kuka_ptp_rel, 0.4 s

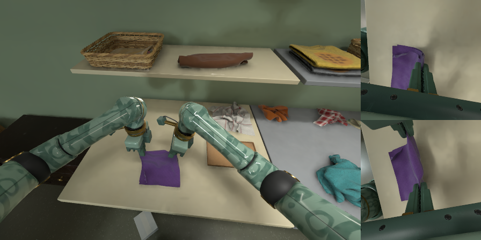R joints 49 2 -53 87 92 -118 12, 422 72 915, -10 34 -93, 99 0 -10, 3. L joints 49 35 -52 106 112 -137 17, 419 187 914, -9 0 -100, 100 -1 -9, 3. Torso joints 368. Base. Head 6 46. Camera 136 8 1406, 69 7 -72, 10 -99 0

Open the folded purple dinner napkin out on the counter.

R: PTP_REL {A1 0.75, A2 -2.58, A3 1.92, A4 -10.75, A5 -1.05, A6 3.41, A7 -8.37}
R: GRIP(5.5)
L: PTP_REL {A1 -0.99, A2 -4.66, A3 2.29, A4 -9.85, A5 -2.10, A6 -0.95, A7 -5.97}
L: GRIP(0.0)
